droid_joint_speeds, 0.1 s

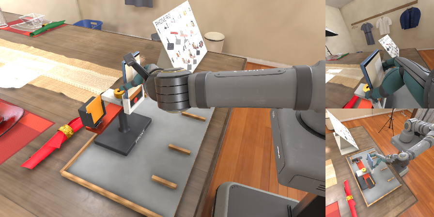R joints 99 -65 107 91 -6 46 157, 579 121 232, 83 -13 -53, -15 -99 1, 68, tips 13 0 104, 18 81 105, 3 81 105. Torso joints 526. Base. Camera 367 526 515, 23 -73 -64, -95 -31 2

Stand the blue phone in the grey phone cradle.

[0.00, -0.01, 0.00, -0.01, 0.00, 0.01, 0.00, 0.14, -0.003, -0.018, -0.001, 0.000, 0.009, 0.001, -0.001, 0.023, 0.005, 0.000, 0.000, 0.000, 0.00]
